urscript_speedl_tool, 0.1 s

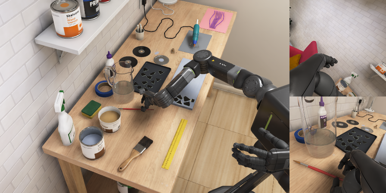R -3 1143 1052, -47 88 0, 1 1 100, 12, tips 17 27 106, 18 66 107, 6 43 74, -10 40 66, -22 39 60. L 310 686 506, -60 21 77, 80 11 59, 96, tips 15 12 123, 21 -106 124, 4 -106 125, -13 -107 122, -28 -104 102. Camera 2055, 1 71 70, 100 -1 0

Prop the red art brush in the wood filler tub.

speedl(in_tool([-0.021, 0.008, 0.038, 0.00, 0.00, 0.00]), a=5) # right
rq_move(222) # right
set_thumb([0.000, 0.000, 0.000]) # right
set_index([0.000, 0.000, 0.000]) # right
set_middle([0.000, 0.000, 0.000]) # right
set_ring([0.000, 0.000, 0.000]) # right
set_little([0.000, 0.000, 0.000]) # right
speedl(in_tool([0.000, 0.000, 0.000, 0.00, 0.00, 0.00]), a=5) # left
rq_move(0) # left
set_thumb([0.000, 0.000, 0.000]) # left
set_index([0.000, 0.000, 0.000]) # left
set_middle([0.000, 0.000, 0.000]) # left
set_ring([0.000, 0.000, 0.000]) # left
set_little([0.000, 0.000, 0.000]) # left
